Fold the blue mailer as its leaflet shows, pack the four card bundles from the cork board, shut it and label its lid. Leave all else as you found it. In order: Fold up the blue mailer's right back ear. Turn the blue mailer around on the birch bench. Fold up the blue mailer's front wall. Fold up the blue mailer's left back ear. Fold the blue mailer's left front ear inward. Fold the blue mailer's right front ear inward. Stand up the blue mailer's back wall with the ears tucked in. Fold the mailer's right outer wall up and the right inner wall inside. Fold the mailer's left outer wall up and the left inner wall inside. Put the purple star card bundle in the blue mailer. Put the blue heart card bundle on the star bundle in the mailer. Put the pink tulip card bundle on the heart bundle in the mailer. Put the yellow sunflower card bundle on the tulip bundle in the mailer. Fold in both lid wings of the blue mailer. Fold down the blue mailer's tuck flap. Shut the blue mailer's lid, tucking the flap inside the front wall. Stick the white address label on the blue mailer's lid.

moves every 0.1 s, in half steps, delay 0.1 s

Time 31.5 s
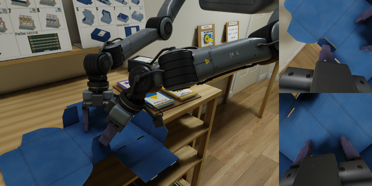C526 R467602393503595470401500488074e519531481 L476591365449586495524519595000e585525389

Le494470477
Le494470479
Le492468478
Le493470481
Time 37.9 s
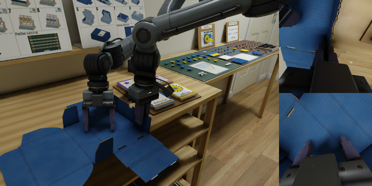C526 R467602393503596471401500488074e519531481 L502596399496600497574505567014e569495385

hold
hold
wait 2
R507474507
R507430507502502500495
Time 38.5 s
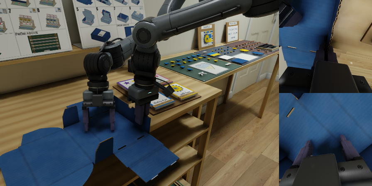C526 R467602394503596471401500488074e519531481 L502596399495600496573506568011e569495385

R504406513500506500500 L502500513
R501414529500512500500 L498500522
R504450558502522500500 L499500538
R506482578502532498495 L499500549500502500500e487500514
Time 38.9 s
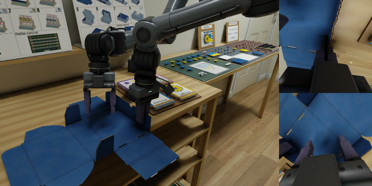C526 R468585397502596471400500493069e524536483 L502596401496600497574505568011e569495386

R506500589502536498500 L499502553e485498518
R504502588502536500495 L499502551
R507502587502536500500 L499500540500502498500
R507502587502534498495 L499502528
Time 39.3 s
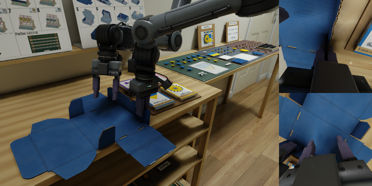C526 R470582416495596472402500519059e534547495 L502596412496600496574506567011e566496389

R507502585502534498500 L499506514
R505502586500536498495 L499508504
R507502587502536498500
R507502587502536500495e513520573 L502510502
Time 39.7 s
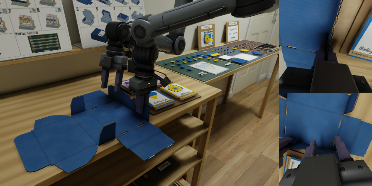C526 R471583435488596475411501545049e541554509 L502596416496600496574505567011e565496391

R506502589502536500500
R507506587502534498495
R504532570502528498500
R499560549502520500495
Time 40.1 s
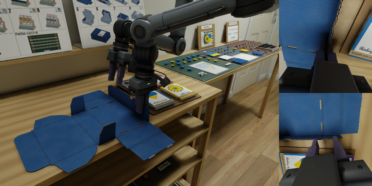C526 R473583454482597481426500568039e544558525 L502596416496600496574505567011e565496391

R492576523500510500500
R480576498500504500495
R463544479
R447508466502500498495
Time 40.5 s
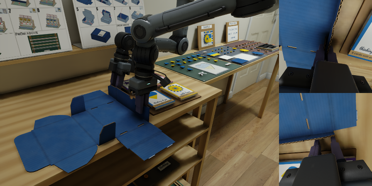C526 R471598459481597483433500575029e548558529 L502596416496600496574505567011e565496391

R452494449505500495500
R471492436505500493495
R496494432507500493500
R520498433510500492495
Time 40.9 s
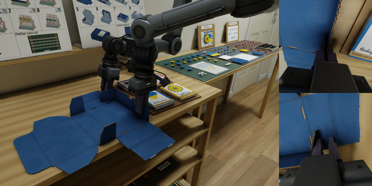C526 R461599449484598486433500575019e536556518 L501596416496600496574505568011e565496391

R541502442510500490500
R559504456508500489496
R563506479505500493500
R558506496503500496497
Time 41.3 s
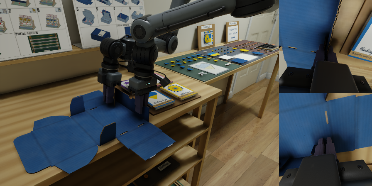C526 R469599436492599493433500575009e531552510 L501596416496600496574505567011e565496391

R536504504
R511502504500500498497
hold
R493500503
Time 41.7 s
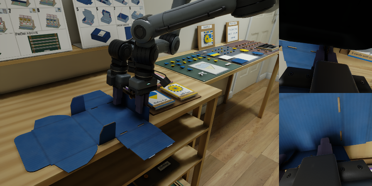C526 R477600435493600494433500575000e534554511 L502596416496600496574505567011e565496391

R462486509497500504500
R426472515495500507500
R409474518495500505500
R408484514495500505500
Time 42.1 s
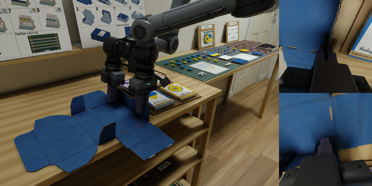C526 R468597437491599492433500575000e531553510 L502596416496600496574505567011e565496391

R410492492
R413498466497500506500
R417498444495500507500
R422500437492500509500
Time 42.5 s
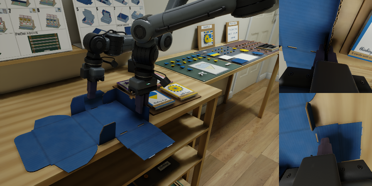C526 R448594435488599489433500574000e521546502 L502596416496600496574505567011e565496391

R425500432492500509500
R429500430492500509500
R458500427492500509500
R489504425
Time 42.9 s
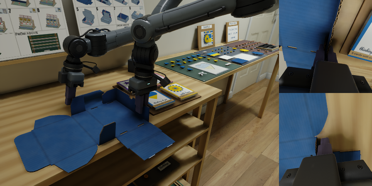C526 R431594420482597484433500574000e508531489 L502596416496600496574505567011e565496391

R503506448497500504500
hold
hold
hold
